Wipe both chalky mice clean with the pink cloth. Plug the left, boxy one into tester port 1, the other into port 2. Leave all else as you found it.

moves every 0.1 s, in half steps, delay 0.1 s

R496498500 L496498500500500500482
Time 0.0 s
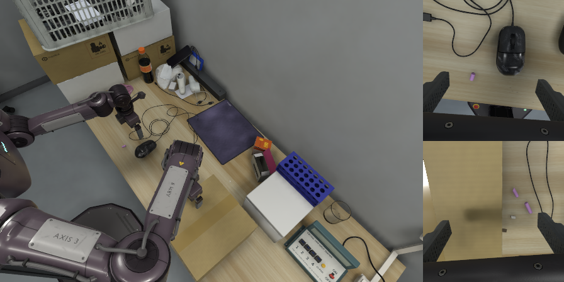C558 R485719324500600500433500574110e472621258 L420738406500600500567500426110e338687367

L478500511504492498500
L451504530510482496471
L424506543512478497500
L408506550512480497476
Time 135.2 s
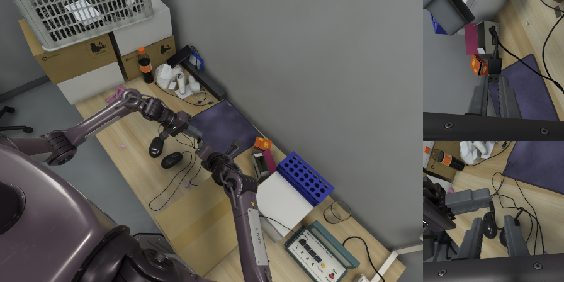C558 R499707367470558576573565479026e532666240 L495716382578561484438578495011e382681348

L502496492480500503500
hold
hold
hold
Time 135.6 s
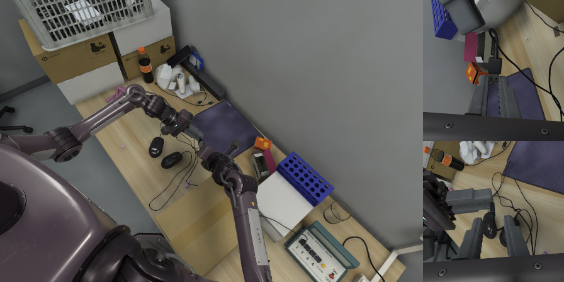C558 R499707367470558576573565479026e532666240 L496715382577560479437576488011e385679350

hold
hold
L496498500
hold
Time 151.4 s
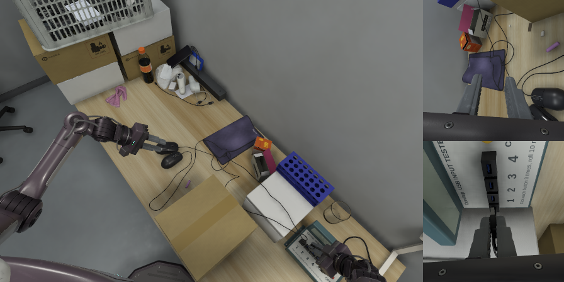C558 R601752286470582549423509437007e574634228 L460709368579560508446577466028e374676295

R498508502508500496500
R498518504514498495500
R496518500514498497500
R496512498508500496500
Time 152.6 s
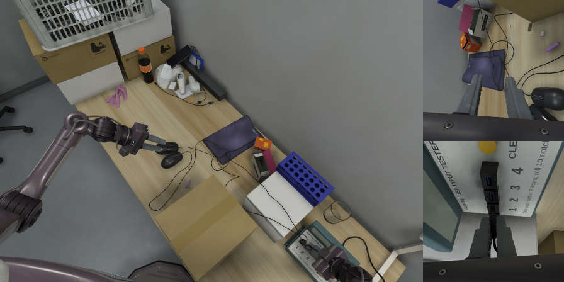C558 R601757287472577557423517438007e572641228 L460709368579560508446577466028e374676295

R500502492490500504500
R498502494480502507500
R498502496474502509500
R498502498472500509500
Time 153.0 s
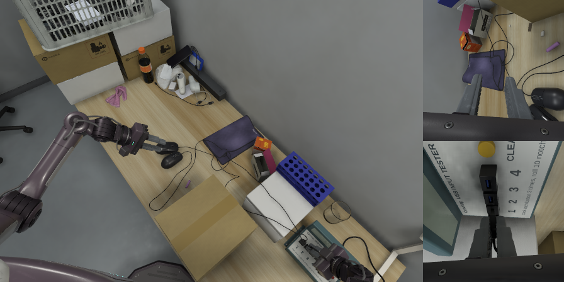C558 R601758286470580552423512438007e572640230 L460709368579560508446577466028e374676295

R498502498482500505500
R498502498
R498502496498500500500
hold
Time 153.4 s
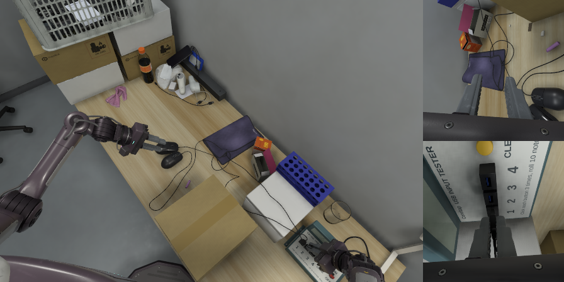C558 R601758287467585542422501437007e572640234 L460709368579560508446577466028e374676295

hold
hold
R496506498
R496510498
R498514498
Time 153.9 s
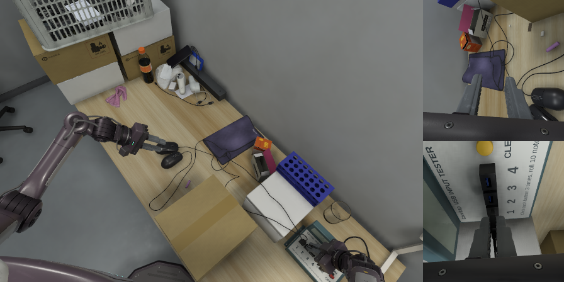C558 R601758287467585541422500437007e572640234 L460709368579560508446577466028e374676295

R498516498
R496520498
R496524498
R496518498
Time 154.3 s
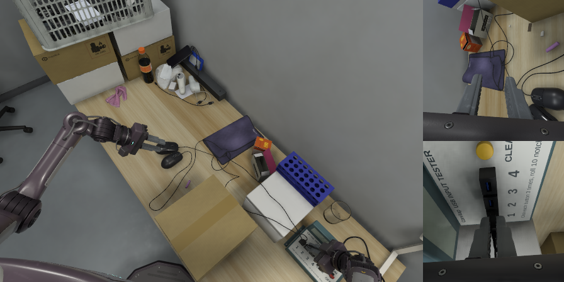C558 R601760287467585542422501437007e571643235 L460709367580560508446577466028e374676295

hold
hold
hold
R496506498
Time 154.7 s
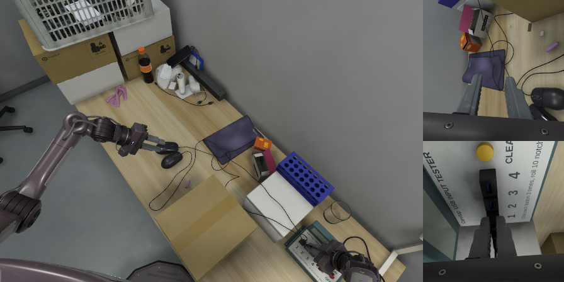C558 R601760287467584542422501437007e571644236 L460709367580560508446577466028e374676296

R496498498
R496496498
hold
hold
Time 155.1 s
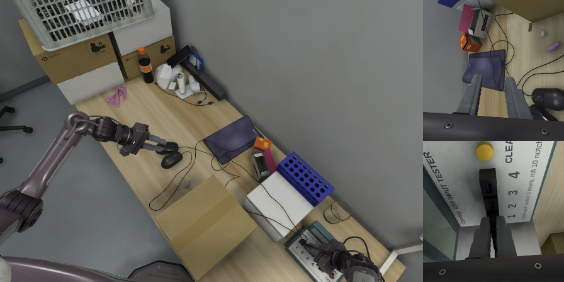C558 R601760287467585541422500437007e572642235 L460709368579560508446577466028e374676296

hold
R498496498500500500519
hold
hold
hold
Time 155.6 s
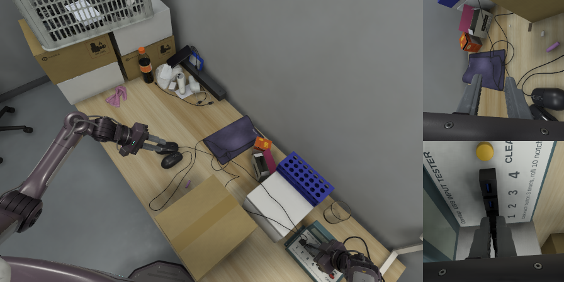C558 R601760287467585541422500437007e572642235 L460709368579560508446577466028e374676295

hold
hold
hold
hold
R504474488
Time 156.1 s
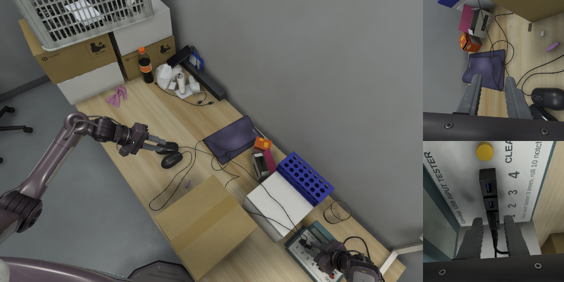C558 R602760287467585541422500437026e572642235 L460709368579560508446577466028e374676295

R513450475
R515434467
R507430464
R502422460
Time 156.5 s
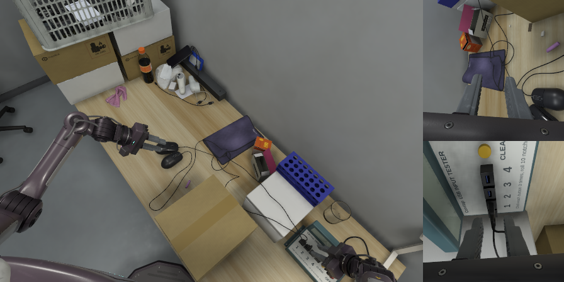C558 R604747281467585541422500437026e574630227 L460709367579560508446577466028e374676295

R494416458
R490412458
R490418460e490446446
R493448474
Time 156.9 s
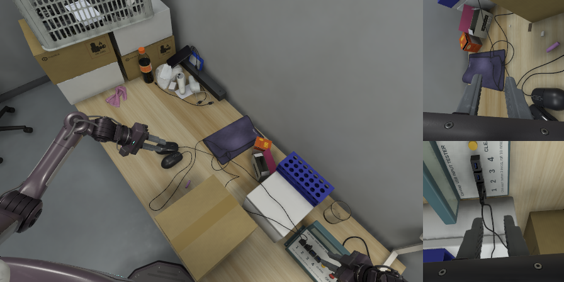C558 R603729272468585541422501437026e573614214 L460709368580560508446577466028e374676295

hold
hold
hold
hold
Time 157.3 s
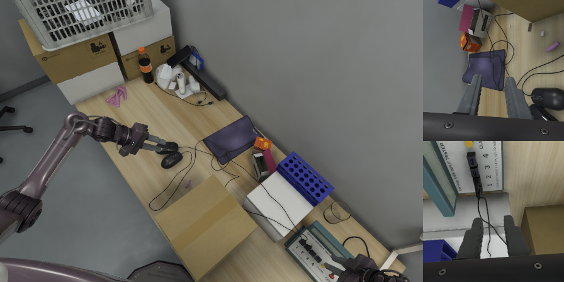C558 R603727271467585541422500437026e573613213 L460709368579560508446577466028e374676296

hold
R488478505498516500507
R479460515496532500514
R477452519498536500500
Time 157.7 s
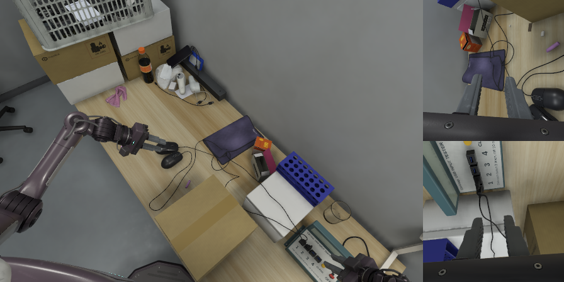C558 R601723273472586543415499447026e571610208 L460709368579560508446577466028e374676295

R477452519498536500520
R475456521496538500500
R473460523496538500507
R469466525498536500500
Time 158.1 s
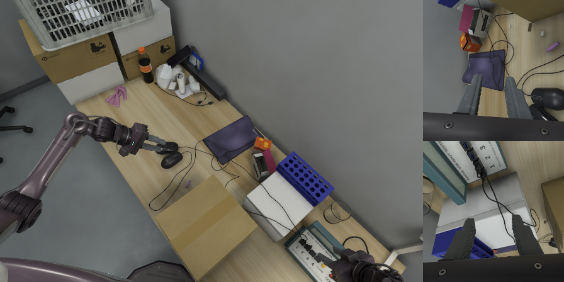C558 R596714278486587547404499473053e567604199 L460709368579560508446577466028e374676295

R465472527498536502507
R461480530498536502500
R457486532496536500506
R452490536496536500500
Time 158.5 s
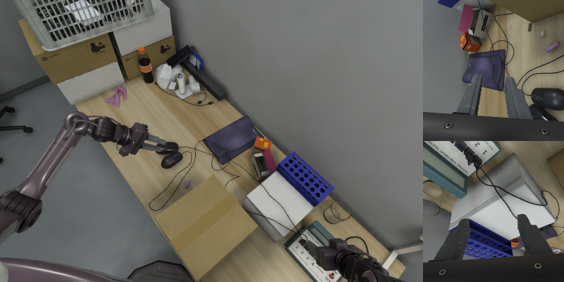C558 R588710284498588547400498501066e564603195 L460709368579560508446577466028e374676296

R450494536496536500507
R448494536498536500500e511524512
R450494538498538500506
R450494538496538500500
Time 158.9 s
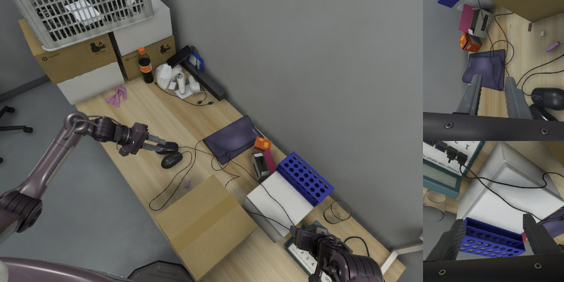C558 R578709293511589544404498529079e566607198 L460709368579560508446577466028e374676296

R448496536496536500507
R448496536496536500500
R448496536496538500507
R448494536498538500500
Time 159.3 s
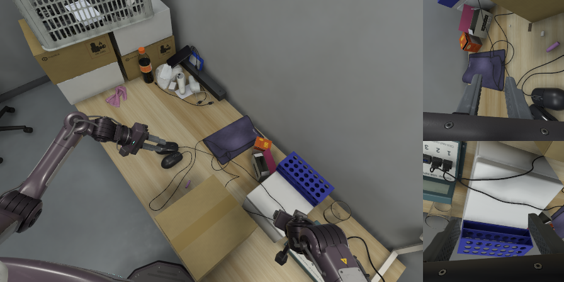C558 R568708300521590537414499551092e571611206 L460709368579560508446577466028e374676295

R453494532498534500500
R469496519498522500500
hold
hold
